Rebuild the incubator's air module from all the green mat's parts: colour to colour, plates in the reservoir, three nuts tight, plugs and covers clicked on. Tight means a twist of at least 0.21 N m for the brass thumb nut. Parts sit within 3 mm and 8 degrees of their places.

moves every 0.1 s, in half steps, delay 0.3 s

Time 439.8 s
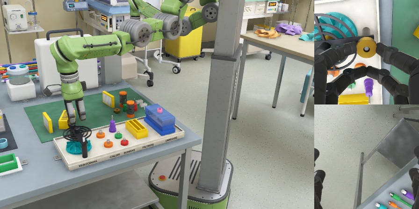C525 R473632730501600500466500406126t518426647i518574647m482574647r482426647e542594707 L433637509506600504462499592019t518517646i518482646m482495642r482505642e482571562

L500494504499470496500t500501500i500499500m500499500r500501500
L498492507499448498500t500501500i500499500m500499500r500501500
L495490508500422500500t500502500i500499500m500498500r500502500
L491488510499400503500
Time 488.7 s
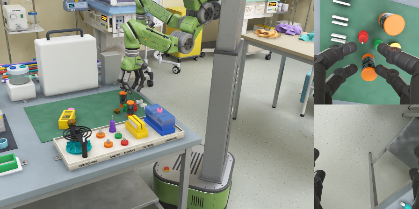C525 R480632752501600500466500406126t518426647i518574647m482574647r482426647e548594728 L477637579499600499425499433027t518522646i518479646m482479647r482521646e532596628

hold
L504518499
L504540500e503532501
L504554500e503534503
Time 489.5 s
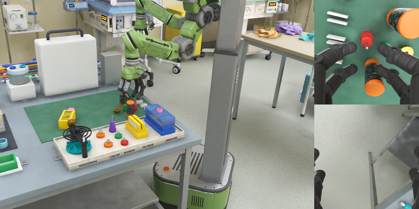C525 R480632751500600500466500406126t518426647i518574647m482574647r482426647e548595728 L477648581500600500425500433027t518522646i518479646m482479647r482521646e533603630

hold
hold
L502500499t500495500i500505500m500505500r500496500
hold
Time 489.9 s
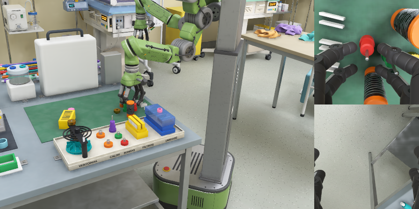C525 R480632751501600500466500406126t518426647i518574647m482574647r482426647e548595728 L477654581500600500426500433027t518522646i518479646m482479647r482521646e534606630

Lt500495500m500505500r500496500
Lt500495500i500505500m500505500r500495500
Lt500495500i500505500m500505500
Lt500498500i500505500m500505500r500496500
Lt500501500i500500499m500504500r500495500
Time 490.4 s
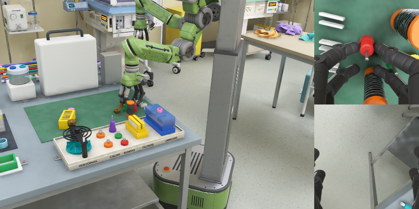C525 R480632751501600500466500406126t518426647i518574647m482574647r482426647e548595728 L477654581500600500426500433018t518517646i518483646m482483647r482518646e534606630

Lt500493497i500509496m500508497r500493497
Lt500480491i500525487m500523487r500477488
Lt500470484i500538477m500535476r500466477
L502488499t500469482i500542473m500533476r500467477
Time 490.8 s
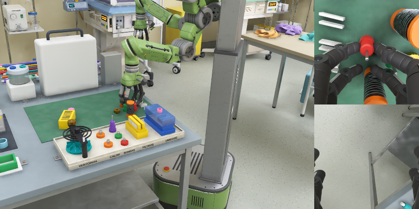C525 R480632751501600500466500406126t518426647i518574647m482574647r482426647e548595728 L477654581500600500426500433015t518516647i518485647m482488647r482513646e534606630

L502468499
L502442499
L502414499i500542473
L502406476
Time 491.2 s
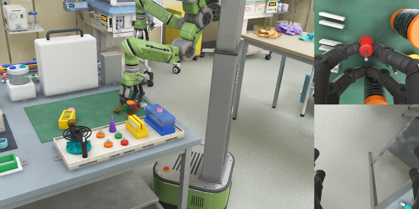C525 R480632751501600500466500406126t518426647i518574647m482574647r482426647e548595728 L477653581500600500426500433011t518512646i518485646m482496643r482505643e534606630

L498418437
L494444404
L494472385500498500500e448460430
L495488376500496500500e452468422
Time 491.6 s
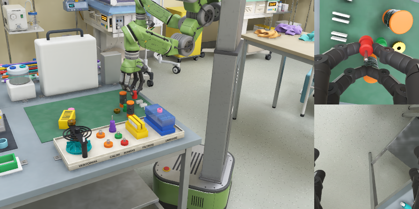C525 R480632752501600500466500406126t518426647i518574647m482574647r482426647e548595728 L477636579499600500426500433011t518512646i518486646m482496643r482505643e531598628

L494494374e454478417
L495498376496498500500e458484411
L495498378496496500500
L495504378
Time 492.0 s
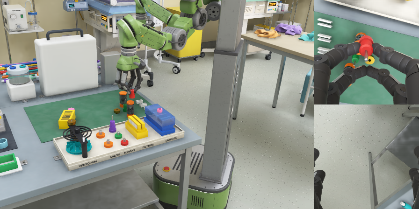C525 R480632751501600500466500406126t518426647i518574647m482574647r482426647e548594728 L475628555500600502427501432011t518512646i518486646m482496643r482505643e520588613

L493514379496498501500
L494530385
L495546400497498503500
L496552425
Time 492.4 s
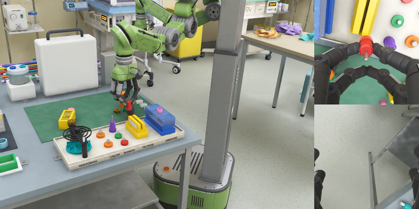C525 R480632751501600500466500406126t518426647i518574647m482574647r482426647e548595728 L473629528501600501428502430010t518512646i518486646m482496643r482505643e511583592

L500548460
L501534485
L499516498
hold
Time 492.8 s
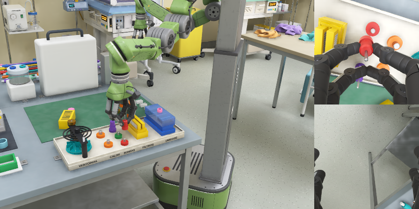C525 R480632751501600500466500406126t518426647i518574647m482574647r482426647e548595728 L472638507501600502429502430010t518512646i518486646m482496643r482505643e506580575

hold
L503498501498498501500
hold
hold
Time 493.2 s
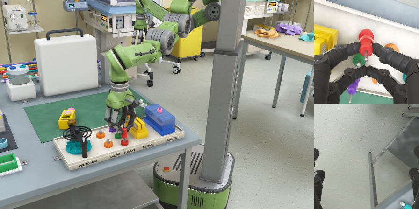C525 R480632751501600500466500406126t518426647i518574647m482574647r482426647e548595728 L472642505500600501429500429010t518512646i518486646m482496643r482505643e506582574

L503502501
L504506500
L504508500
L503508501
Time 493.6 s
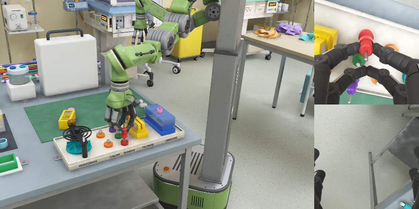C525 R480632751501600500466500406126t518426647i518574647m482574647r482426647e548595728 L472642504500600500430500429010t518512646i518486646m482496643r482505643e506582574

L503510501
L503512501
L503514501
L503518501
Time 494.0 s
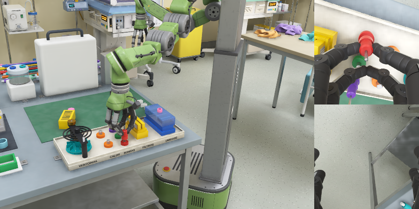C525 R480632751501600500466500406126t518426647i518574647m482574647r482426647e548595728 L472644504500600500430500429010t518512646i518486646m482496643r482505643e506583574

L503522503
L504524505
L502528506
L502532506
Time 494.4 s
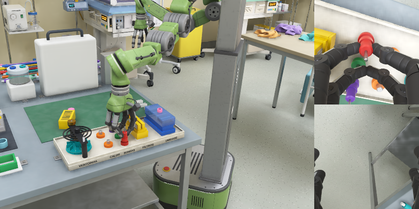C525 R480632752501600500466500406126t518426647i518574647m482574647r482426647e548595728 L472646504500600499430499429010t518512646i518485646m482496643r482505643e506584574

L504532505
hold
hold
L503510503502500499500t500485493i500524490m500517491r500483491
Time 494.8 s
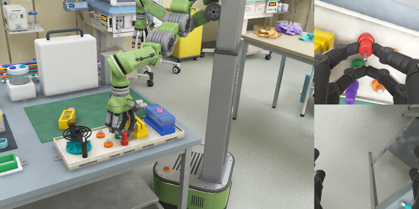C525 R480632752500600500466500406126t518426647i518574647m482574647r482426647e548595728 L472648504500600498430499429010t518512645i518485645m482496643r482505643e506584574

L501500502500500500500t500499500i500501500m500501500r500499500
L500498500t500501500i500499500m500499500r500501500
Lt500501500i500499500m500499500r500501500
L503498503t500502499i500500499m500499499r500501499
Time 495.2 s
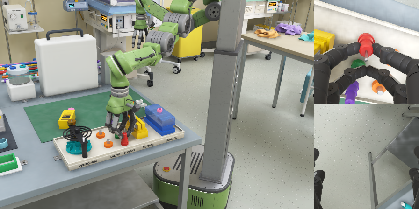C525 R480632752501600500466500406126t518426647i518574647m482574647r482426647e548595728 L472648504501600498430499429011t518513646i518485646m482495643r482506643e505584574

L503492503t500503500i500499500m500498500r500502500
L503478501t500507500i500495500m500490501r500509501
L501458502t501507500m500488502r500511502
L502434510500490500500t501504501i500497501m500489503r500510503
